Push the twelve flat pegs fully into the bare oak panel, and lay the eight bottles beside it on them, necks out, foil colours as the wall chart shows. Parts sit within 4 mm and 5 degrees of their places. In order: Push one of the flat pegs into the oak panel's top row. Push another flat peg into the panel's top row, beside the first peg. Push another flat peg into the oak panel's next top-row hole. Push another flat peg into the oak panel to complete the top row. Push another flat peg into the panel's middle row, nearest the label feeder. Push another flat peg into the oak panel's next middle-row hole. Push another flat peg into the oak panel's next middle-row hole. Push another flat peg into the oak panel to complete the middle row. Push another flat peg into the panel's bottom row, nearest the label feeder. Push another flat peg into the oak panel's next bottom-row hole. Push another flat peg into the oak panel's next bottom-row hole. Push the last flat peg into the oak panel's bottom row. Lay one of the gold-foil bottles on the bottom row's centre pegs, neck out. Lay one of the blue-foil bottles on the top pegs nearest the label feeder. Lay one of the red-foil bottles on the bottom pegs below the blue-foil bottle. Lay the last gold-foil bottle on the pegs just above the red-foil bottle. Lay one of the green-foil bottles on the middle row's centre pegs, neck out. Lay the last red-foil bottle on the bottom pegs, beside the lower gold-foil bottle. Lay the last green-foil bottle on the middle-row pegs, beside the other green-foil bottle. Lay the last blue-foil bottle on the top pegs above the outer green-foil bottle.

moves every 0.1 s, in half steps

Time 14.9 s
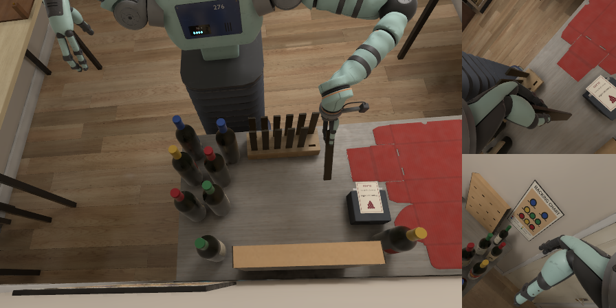C566 R401613363500600500502500400081t513490603i518589604m503590605e356590442 L547716347502568427502427432005t513472605i518454606m503455605e589656417

L498488474463500500500
L498488474465500498500
L500488473465500498500
L498490474463500500500
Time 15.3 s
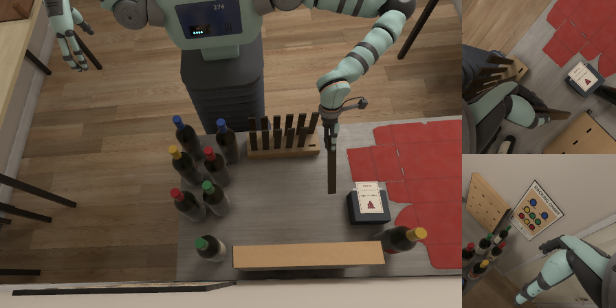C566 R401613363500600500502500400081t513490603i518589604m503590605e356590442 L547714340502546411501411454005t513472605i518454606m503455605e590658420

L498490474463500500500
L498490472465500498500
L497490470465500498500
L499492469463500500500
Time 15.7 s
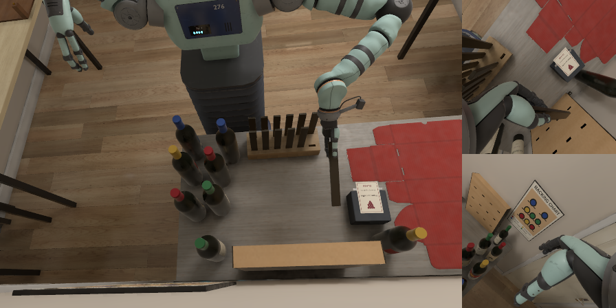C566 R401613363500600500502500400081t513490603i518589604m503590605e356590442 L547711332502521402500402479005t513472605i518454606m503455605e590663422

L499494469463500500500
L499494469463500498500
L499494467463500498500
L500496465465498500500
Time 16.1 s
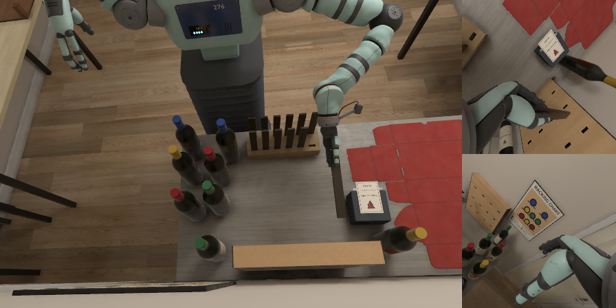C566 R401613363500600500502500400081t513490603i518589604m503590605e356590442 L547709325502493400500400507005t513472605i518454606m503455605e588674424

L500496463467498499500
L499496459475500500500
L499498459484500500500
L500498465490498500500
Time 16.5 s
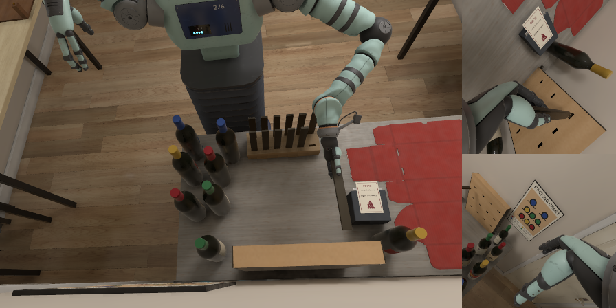C566 R401613363500600500502500400081t513490603i518589604m503590605e356590442 L547708315502475403500403525005t513472605i518454606m503455605e584684422

L500498473
L498496482
L500496490
hold
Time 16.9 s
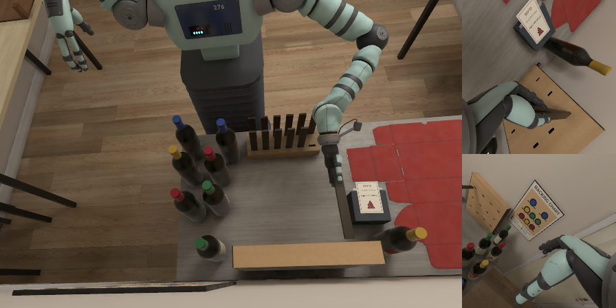C566 R401613363500600500502500400081t513490603i518589604m503590605e356590442 L547708310502473404500404527005t513472605i518454606m503455605e582685419

hold
hold
L496500499501500494500
L495500495499500488500
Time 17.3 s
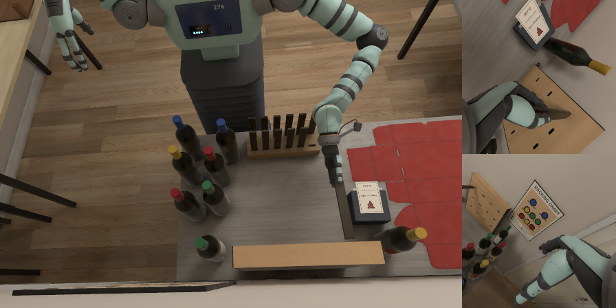C566 R401613363500600500502500400081t513490603i518589604m503590605e356590442 L547709310502474404498404526005t513472605i518454606m503455605e582685418

L496498493
L499496494499500496500
L500496498
hold
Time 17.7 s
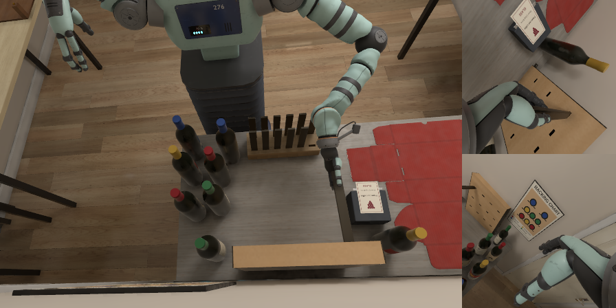C566 R401613363500600500502500400081t513490603i518589604m503590605e356590442 L547709308501473404494404527005t513472605i518454606m503455605e581686416

L499496502
hold
hold
L500496500
L501496496
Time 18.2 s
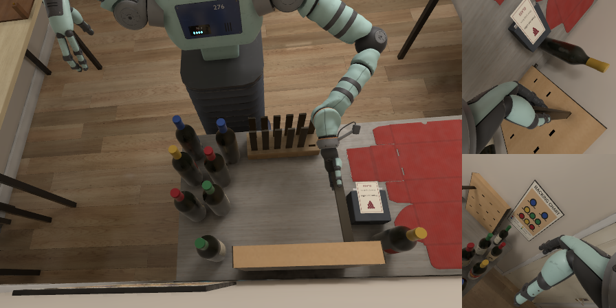C566 R401613363500600500502500400081t513490603i518589604m503590605e356590442 L547709308501473404494404527005t513472605i518454606m503455605e581686416

L502496489
L499494488
L498494492
hold
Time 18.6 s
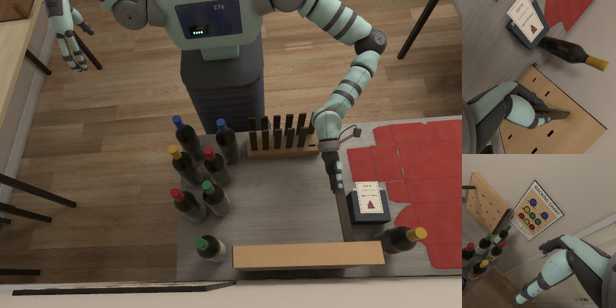C566 R401613363500600500502500400081t513490603i518589604m503590605e356590442 L547709306501473404494404527005t513472605i518454606m503455605e580686414

hold
hold
L503494493502502501500t501490497i499505498
L504492481502504501500t502485495i499508497m500504499
L503492470t502484494i499509496m500505498
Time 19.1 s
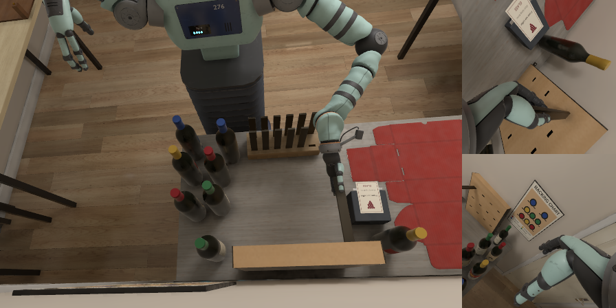C566 R401613363500600500502500400081t513490603i518589604m503590605e356590442 L547709303500474403495403526004t513471605i518454606m503455606e580684413

L501494467
L500494471m501505498
L499496478t501489496i499507497m501504498
L499496486500500500500t500496499i500502499m500501499e491506490
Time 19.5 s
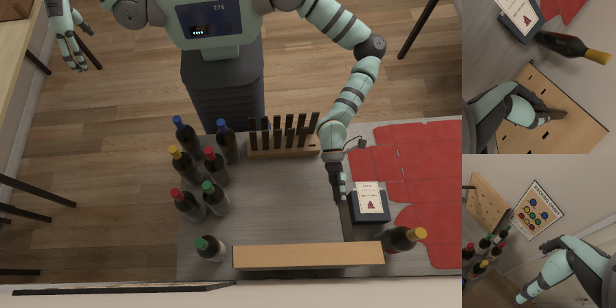C566 R401613363500600500502500400081t513490603i518589604m503590605e356590442 L548709296499475403495403525004t513471605i518455605m504455606e578684407

L499494494t500501500i500499500m499499500
Li500498501m499498501
Lt500501500i500498501m500498501
L500498498t500502500i500497500m500497500
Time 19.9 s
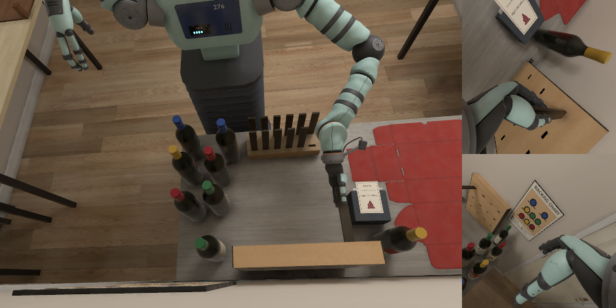C566 R401613363500600500502500400081t513490603i518589604m503590605e356591442 L548708296499474403495403526008t513473605i518452606m503453606e577684407

Lt500505500i500493500m500492500
Lt500509500i500488499m500488499
Lt500506500i500491500
Lt500503500m501495500
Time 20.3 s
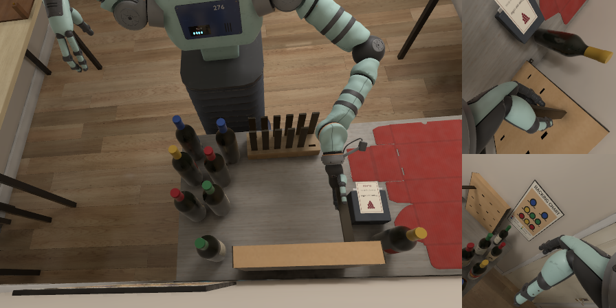C566 R401613363500600500502500400081t513490603i518589604m503590605e356591442 L548708295499475403495403525025t513480605i518442605m503442605e577684407

Li500499500
L501498504
Lt500499500
hold
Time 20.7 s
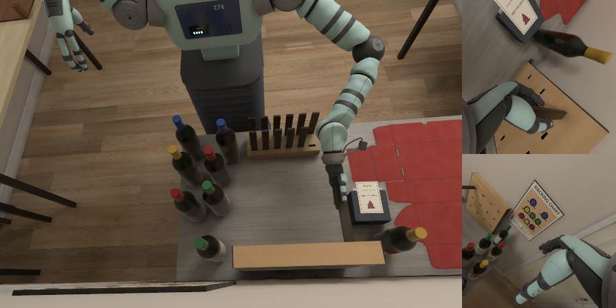C566 R401613363500600500502500400081t513490603i518589604m503590605e356591442 L548708295499475403495403525027t513481605i518441605m504441605e577684407

hold
L498496537
L497496575502500500500
L496496591506502501500
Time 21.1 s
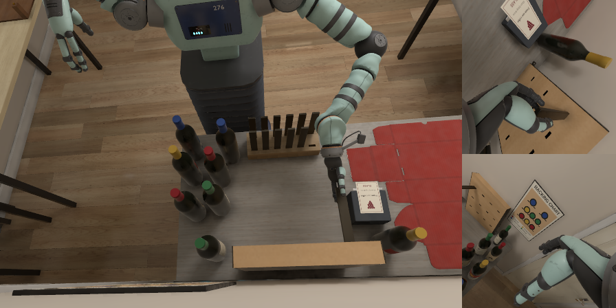C566 R400613363500600500502500400081t513490603i518589604m503590605e356591442 L548709303499476403495403524026t513480605i518441605m504441605e580684413

L497496595515504501500
L496498579525508500500
L495500557531508501500
L494502545535508502500
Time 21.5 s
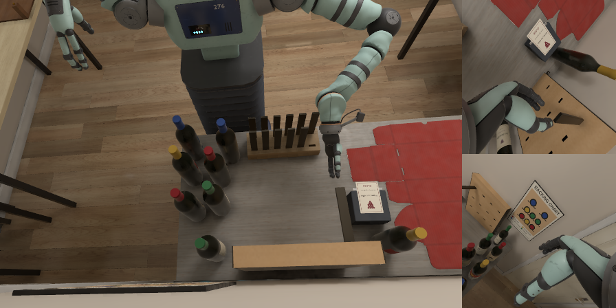C566 R401613363500600500502500400081t513490603i518589604m503590605e356591442 L547709320495492400496400508026t513480605i518441605m504441605e588672421

L493504541537508502500
L493502541537506502500
L493502541538506504500
L491502541538504504500
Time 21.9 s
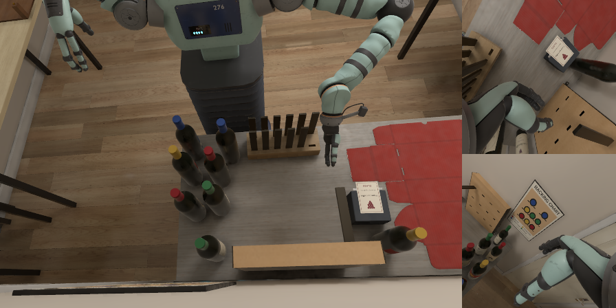C566 R401613363500600500502500400081t513490603i518589604m503590605e356591442 L545712329491520402498402480026t513480605i518441605m504441605e590659421

L491502539537504502500
L490502537539502501500
L490502535540502503500
L488504536538500504500
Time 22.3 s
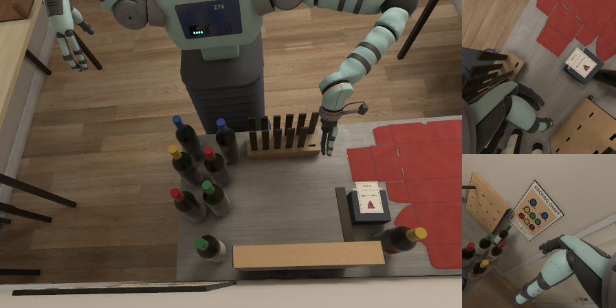C566 R401613363500600500502500400081t513490603i518589604m503590605e356591442 L544714337489543410499410457026t513480605i518441605m504441605e590653419

L488504536537500502500
L487502534539500499500
L487502534539498499500
L485502532539498499500
